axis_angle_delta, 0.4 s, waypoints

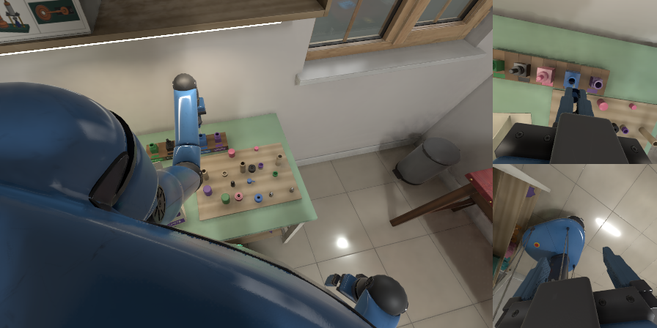R 230 -235 131, 0 0 -100, -8 -100 0, 94. L 525 535 202, 15 13 -98, 67 -74 0, 11. Base. Head 30 59. Camera 89 35 891, 44 25 -86, 50 -87 0

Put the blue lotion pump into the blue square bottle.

right position: 0.0 0.0 0.0
left position: 0.1 0.7 -1.0; rotation: 0.87 -0.49 0.07 0.4; gripper: 0.7
base: 0.0 0.0 0.0
